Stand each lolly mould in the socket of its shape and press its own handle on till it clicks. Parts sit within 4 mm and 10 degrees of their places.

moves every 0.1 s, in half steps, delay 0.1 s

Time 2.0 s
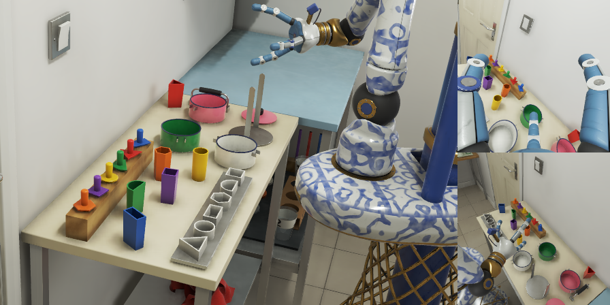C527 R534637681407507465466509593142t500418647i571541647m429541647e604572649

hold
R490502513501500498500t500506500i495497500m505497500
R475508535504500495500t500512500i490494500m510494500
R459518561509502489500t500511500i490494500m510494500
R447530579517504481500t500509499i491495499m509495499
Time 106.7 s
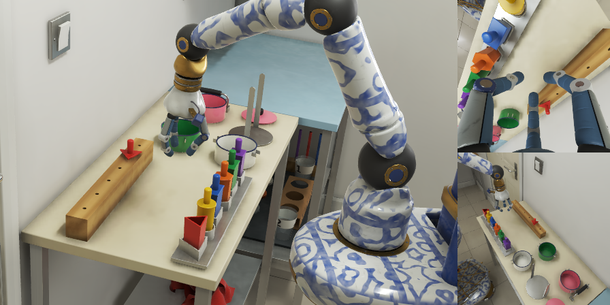C527 R485680610493600505402492515036t500474647i523513646m477513647e547586564

R425516598505504509500
R425520598503504508500
R427524599503502508500
R429528593503502508500
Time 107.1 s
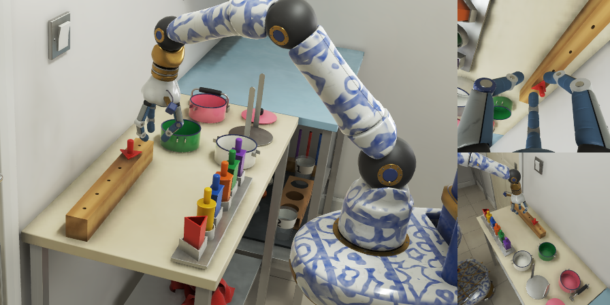C527 R470683631489599507402488518036t500474647i523513646m477513647e533600577

R440530578
R453530560502502505500
R474520532
R491510511
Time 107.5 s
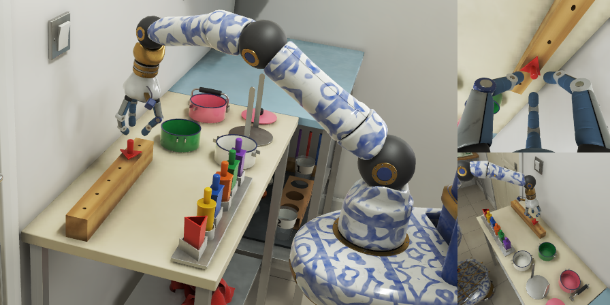C527 R458689646486599509403485519036t500474647i523513646m477513647e526613588

hold
R498500499
hold
R500502500t500504500i498499500m503499500
R500514500t500506500i496498500m505497500
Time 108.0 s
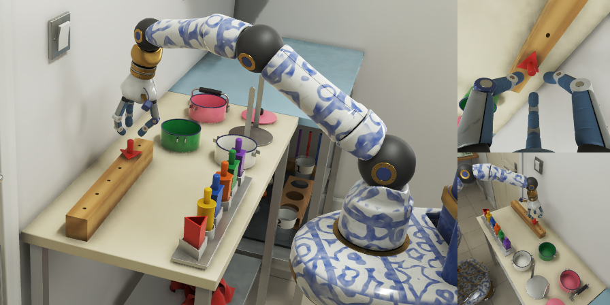C527 R458690647485599509403484519036t500474647i523513646m477513647e526613588

R498528499
R498538499i496498501m504498500
R500540500t500503499i497498499m504498498
R501534503t500501500i498499500m501500500
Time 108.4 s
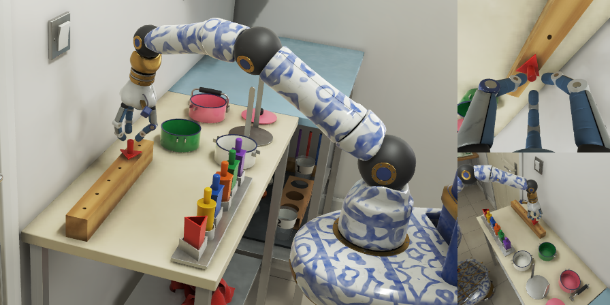C527 R457696647485599509403484519026t500479647i519511647m482510647e525615588

R502526501i499499500
R500514500
hold
R500500500
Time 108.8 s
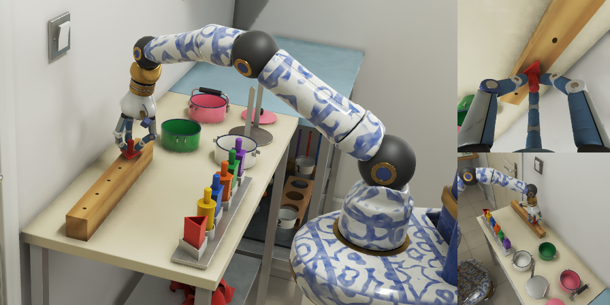C527 R457701647485599509403484519024t500480647i517510647m483510647e524616589

hold
Rt500503500i497498500m503498500
R500500500t500506500i495497500m505497500
hold
Rt500506500i495497500m505497500
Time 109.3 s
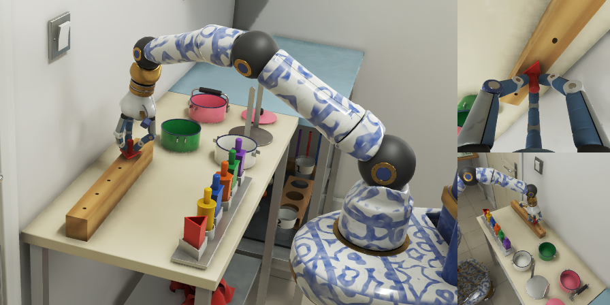C527 R457701647485599509403484519016t500485647i514508647m486508647e524616589

R500500500t500501500i499499500m505497500
Rt500500499m505497499
Rt500505498i494496497m504497498
Rt500511495i487493493m509495494
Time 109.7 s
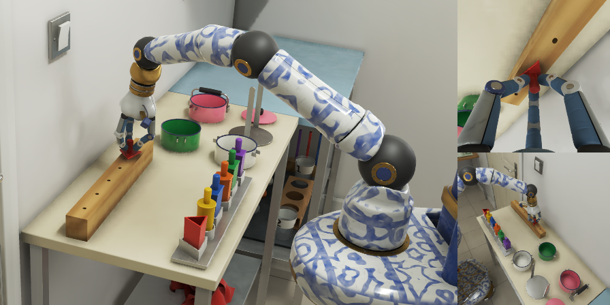C527 R457701647485599509403484519013t500485647i514508648m489506647e524616589

Rt500514494i484491491m512493492
Rt500512494
Ri486491492
hold
Rt500511495
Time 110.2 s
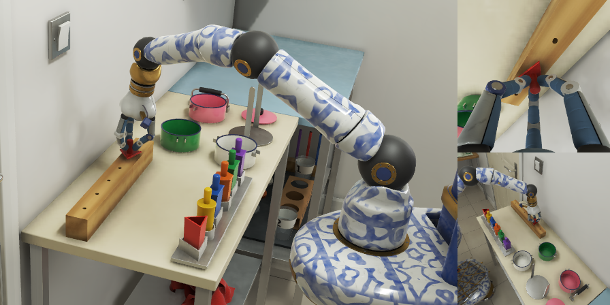C527 R457701647486599509403484519011t500487647i512508647m489506647e524616589

R500494500
R500470500e505490494
R502440496e510478487
R512416479500498500500e520456474
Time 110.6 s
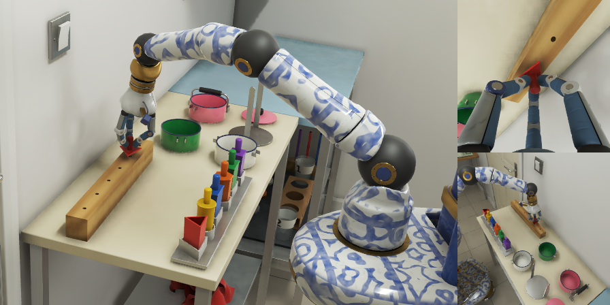C527 R458695647485598509403484519011t500487647i512508647m489506647e525614588

R524412456500496500500
R541428429500494500500t500513494i485489491m514493492
R554454406500492500500t500514493i483488489m515492490
R562472392500490500500t500515492i481487488m517491489
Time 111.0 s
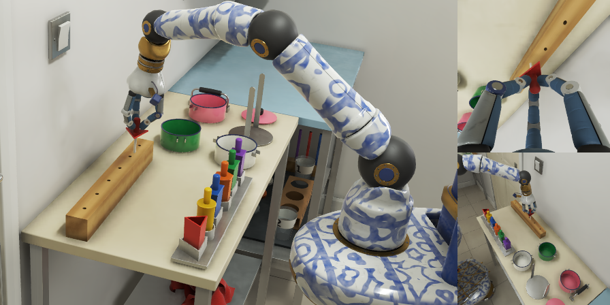C527 R465680633484598509403483515010t500487647i512507647m490506646e534598576

R564478388498488499500
R566482387499486497500
R565486389499486497500
R564490388498486499500
